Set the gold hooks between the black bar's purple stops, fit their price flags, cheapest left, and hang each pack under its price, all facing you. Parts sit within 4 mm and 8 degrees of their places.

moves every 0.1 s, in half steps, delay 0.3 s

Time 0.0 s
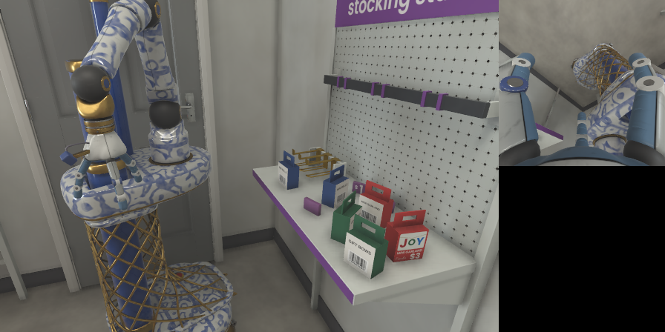C522 R419578408500600500439500579142t500418647i571541647m429541647e428474477

hold
R500494500
R500480500e500482500
R500464500e500464500
R500454500e500454500
R500454500e500456502
R500460500e500458500
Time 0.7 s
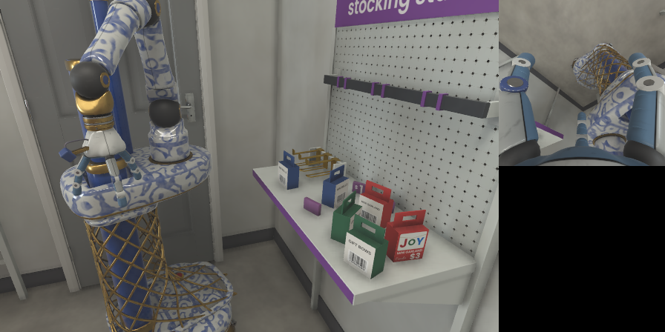C522 R419575408500600500439500579142t500418647i571541647m429541647e428473478

R502474500e501468496
hold
R500498500
hold
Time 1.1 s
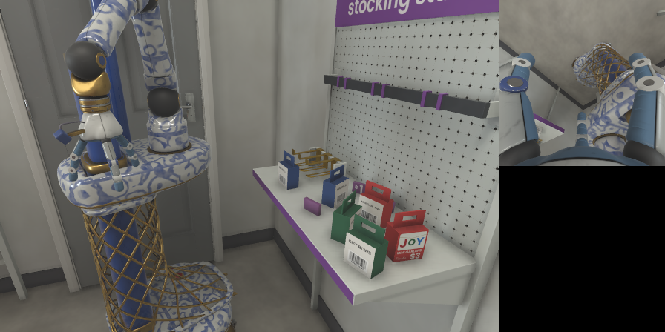C522 R419566408500600500439500579142t500418647i571541647m429541647e427463478

hold
hold
B500499500
B499496499
B498491497
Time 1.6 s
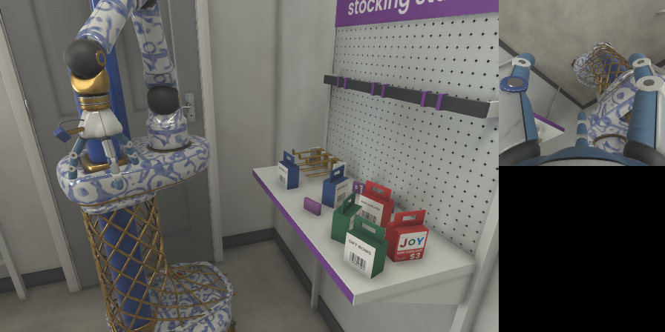C522 R419565408500600500439500579142t500418647i571541647m429541647e428461477

B497485495
B495480494
B494475493
B493471491
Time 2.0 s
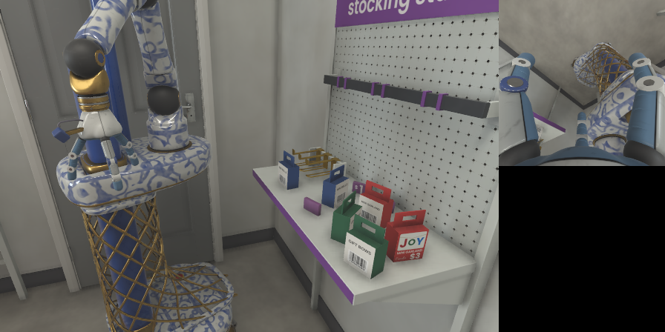C522 R420565405500600500440500580142t500418647i571541647m429541647e428461476

B492467489
B491463488
B491460488
B490458487
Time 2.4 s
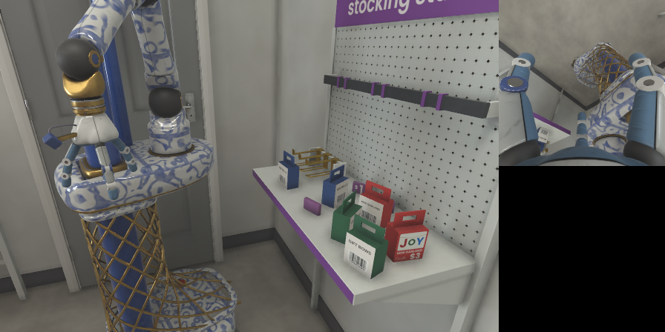C522 R422565395500600500442500581142t500418647i571541647m429541647e432461466

B490456487
B489454486
B489453485
B489453485
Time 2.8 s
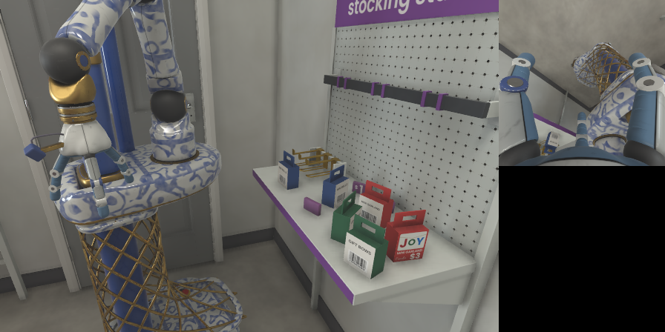C522 R425565378500600500445500583142t500418647i571541647m429541647e437461450

B489453486
B489454486
B490456487
B490459487
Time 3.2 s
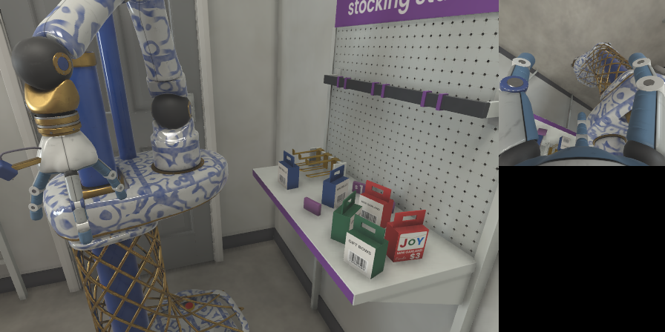C522 R428565359500600500448500586142t500418647i571541647m429541647e443461430

B491461488
B491464489
B493468490
B494473491
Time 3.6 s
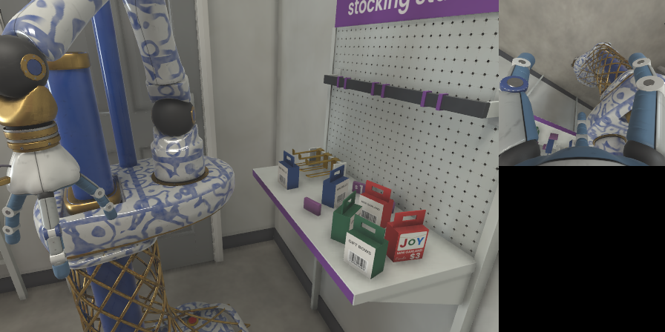C522 R430565342500600500452500588142t500418647i571541647m429541647e448461411

B495477493
B495482495
B497487496
B498492497
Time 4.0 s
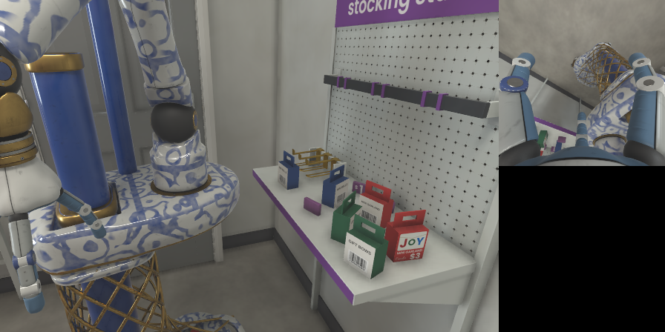C522 R431565329500600500454500589142t500418647i571541647m429541647e451461397

hold
hold
hold
hold
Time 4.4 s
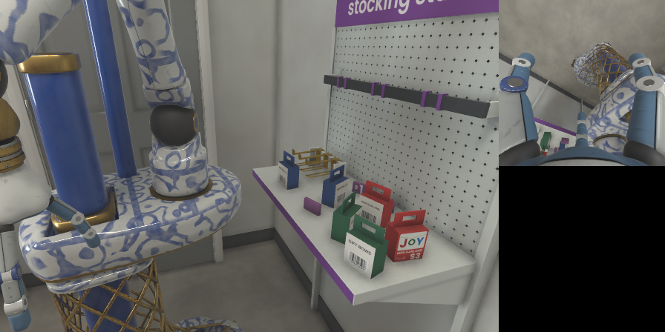C522 R431565324500600500455500589142t500418647i571541647m429541647e452461391

hold
hold
R514504512502484500500t500501500i499500500m501500500
R529512525505466503500t500507500i494497500m506497500
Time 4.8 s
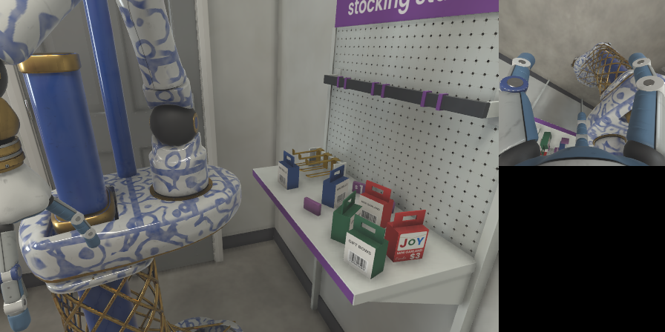C522 R431565324500600500455500589142t500418647i571541647m429541647e452461391

R548518540507446504500t500512500i490494500m510494500
R562524552512430503500t500511500i491494500m509494500
R568526560514422501500t500509499i491495499m509495499
R570526560516420502500t500506500i491495500m509495500
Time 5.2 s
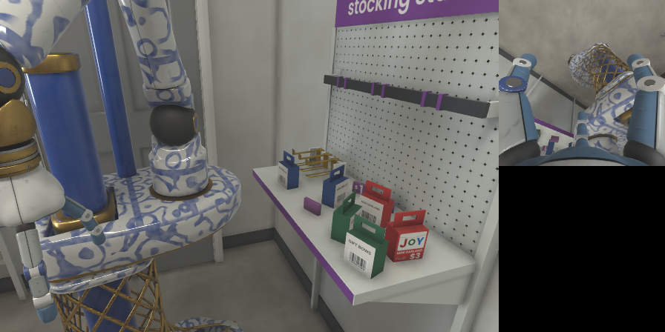C522 R435567328499600502441497581138t500423647i567539647m433539647e453461392

R570526560516420500500t500505500i490495500m509495500
R570528560517420496500t500505500i490494500m510494500
R569526562518422494500t500507500i490494500m510494500
R569526562518422494500t500508500i490494500m510494500
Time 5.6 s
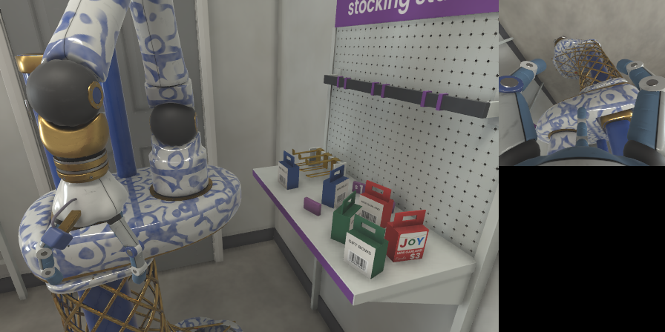C522 R449573340493599510407490535112t500435647i555532647m445532647e456459397

R569524562518422492500t500508500i490494500m510494500
R569522564519422490500t500508500i490494500m510494500e511500498
R569520566519422488500t500508500i490494500m510494500e511500498
R570520568519422488500t500508500i489494500m511494500e515502499
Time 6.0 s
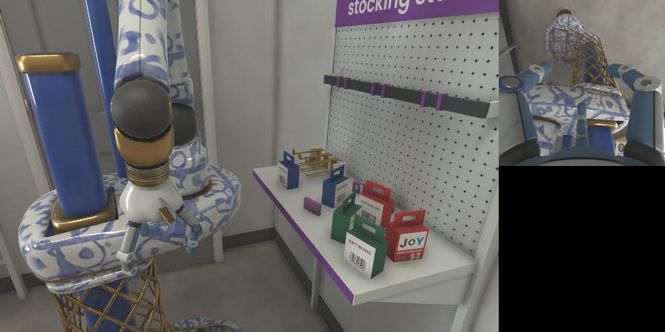C522 R464578354488598517403492476088t500443647i543525647m457525647e460459399

R571518571518422486500t500510500i495497500m505497500
R569516572518422484500t500512500i495497500m505497500
R567514574518422484500t500512500i497498500m503498500
R566512576519422482500t500501499i497498499m503498499
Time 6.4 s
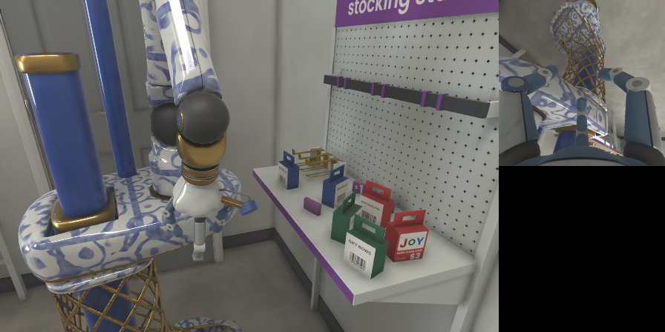C522 R478583369484596522432505427063t500453647i531518647m469518647e463459400

R559508570514430483500t500506498i490494497m510494497
R535504543509458488500t500505500i499500500m501500500
R515500514t500506499i495497498m505497498
Rt500499501i504503501m496502501
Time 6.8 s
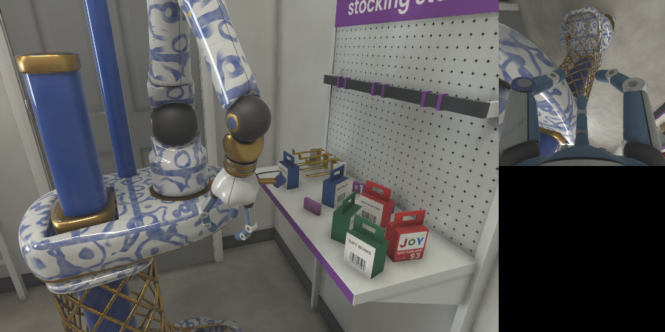C522 R491585384481595523484521403051t500463646i527516646m473516646e467459401

Rt500500501i501501500m499500500
Rt500501501i504502502m496502502
R501500502500498500500i502501501
R511498515501486496500t500501500m498501501
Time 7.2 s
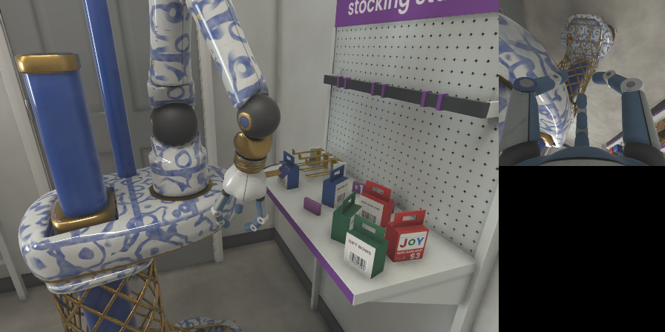C522 R494586388482595524497524403043t500467646i524514645m476514645e469459401

R523496534504470491500
R538496556506448485500
R548496573507432479500
R555494581509424478500
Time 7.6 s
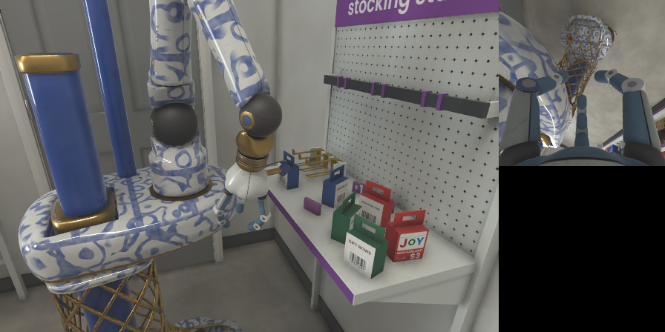C522 R496585390482596523504524403046t500469647i526515647m473515647e469459402

R556492583509422478500e506498516
R558492586507420479500e510500509
R558494586507420479500e515502506
R558494586507420481500e523506499
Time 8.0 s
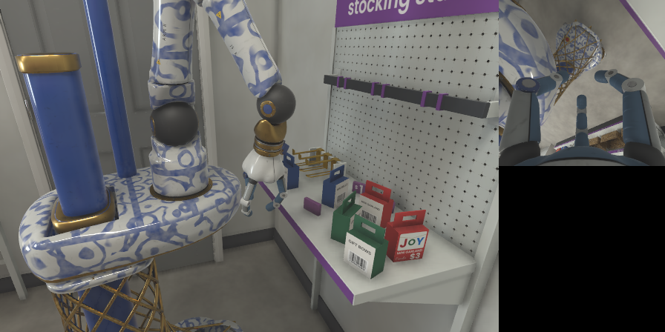C522 R506584406485597520553525419046t500469647i527515647m473515647e470458408

R558494584507420481500
R558494584507418481500
R558494584506420483500
R558494586504418482500
